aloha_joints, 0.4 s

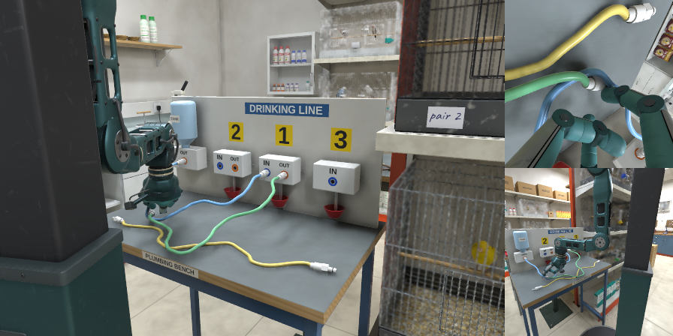R joints -5 -9 102 1 -90 -25, 412 76 895, 59 35 -73, 63 37 68, 38, tips 0 30 107, 23 13 152, -22 13 152. Torso joints 845. Base. Camera -443 -371 1236, 95 21 -24, 21 -98 -2
[-0.095, -0.164, 1.774, 0.019, -1.563, -0.439, 0.25, 0.000, 0.030, 0.107, 0.023, 0.013, 0.152, -0.022, 0.013, 0.152, 0.845, 0.000, 0.000, 0.000]

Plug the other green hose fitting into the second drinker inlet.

[-0.086, -0.197, 1.805, 0.017, -1.562, -0.452, 0.26, 0.000, 0.030, 0.107, 0.022, 0.013, 0.153, -0.023, 0.013, 0.152, 0.845, 0.000, 0.000, 0.000]
